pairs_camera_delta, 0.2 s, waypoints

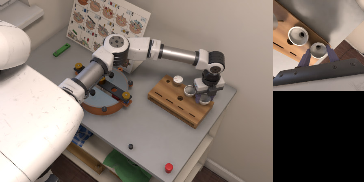R 284 32 1311, 0 60 80, 97 -18 14, 51. Base. Camera 1949, 1 -61 -80

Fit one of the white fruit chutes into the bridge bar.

position x=-12 y=-19 z=-23 rotation rx=+0.0 ry=+0.6 rz=+0.8 grip=-4
